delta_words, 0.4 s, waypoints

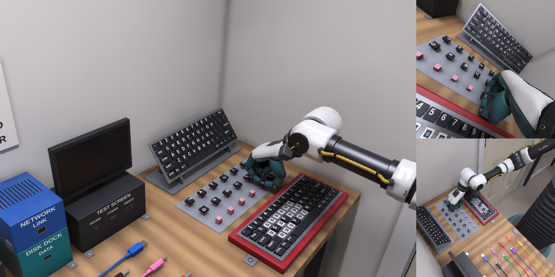R 160 549 753, 0 100 0, -77 0 64, 4, tips 17 32 107, 18 59 109, 6 44 74, -10 40 66, -22 39 59. Base. Camera 1360, 3 49 87, 100 -5 0

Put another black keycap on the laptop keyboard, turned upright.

R right 1 up 9 ccw 2 close 4t500502498i500497498m500500496r500500497l501500497 B500500500
